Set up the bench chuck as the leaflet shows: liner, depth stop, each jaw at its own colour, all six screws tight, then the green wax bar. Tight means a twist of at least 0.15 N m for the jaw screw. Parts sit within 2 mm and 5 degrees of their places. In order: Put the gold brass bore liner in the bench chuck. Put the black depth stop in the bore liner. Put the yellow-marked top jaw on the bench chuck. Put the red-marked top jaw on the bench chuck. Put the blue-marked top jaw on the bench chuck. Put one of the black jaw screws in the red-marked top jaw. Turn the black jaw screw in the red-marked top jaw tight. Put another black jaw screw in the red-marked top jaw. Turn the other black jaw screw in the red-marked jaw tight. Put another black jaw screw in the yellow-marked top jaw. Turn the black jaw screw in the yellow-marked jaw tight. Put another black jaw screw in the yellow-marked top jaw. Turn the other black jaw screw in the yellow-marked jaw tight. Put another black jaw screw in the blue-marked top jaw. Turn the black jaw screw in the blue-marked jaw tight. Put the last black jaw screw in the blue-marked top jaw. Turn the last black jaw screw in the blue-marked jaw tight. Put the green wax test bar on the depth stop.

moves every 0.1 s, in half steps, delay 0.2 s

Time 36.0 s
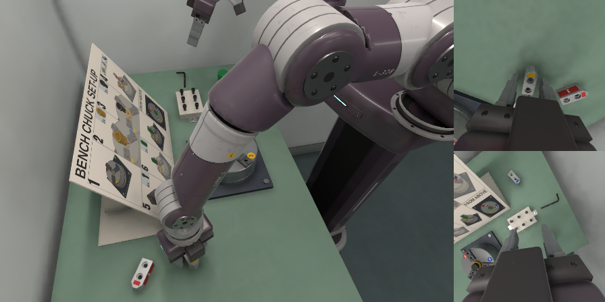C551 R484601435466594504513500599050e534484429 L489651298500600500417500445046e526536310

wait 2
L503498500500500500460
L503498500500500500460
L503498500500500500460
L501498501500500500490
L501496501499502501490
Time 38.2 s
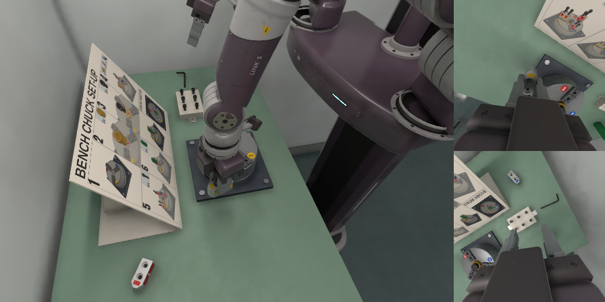C551 R484601435466594504513500599050e534484429 L506629331499600500456500590024e534509331

L535474562501594499500
L535478565500592500500
L535484565500586500500
L530500558501574499500
L527516546501560499500
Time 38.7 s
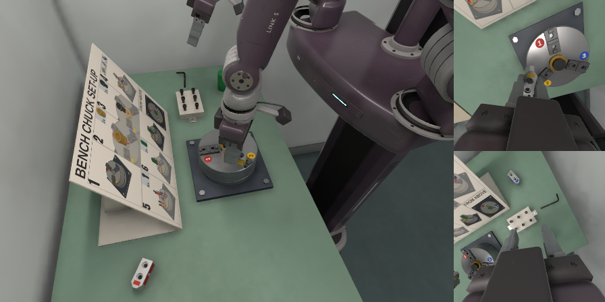C551 R484601435466594504513500599050e534484429 L515622348499600499546501589024e541501345

L516526527500540500500
L507526510500520500500
L504518501501508501500
L503510500
L504504499500500500500
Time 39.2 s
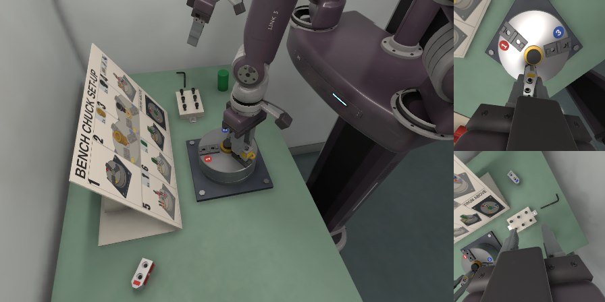C551 R484601435466594504513500599050e534484429 L518628355500600500572500569024e539504350

hold
L501498499
hold
hold
hold
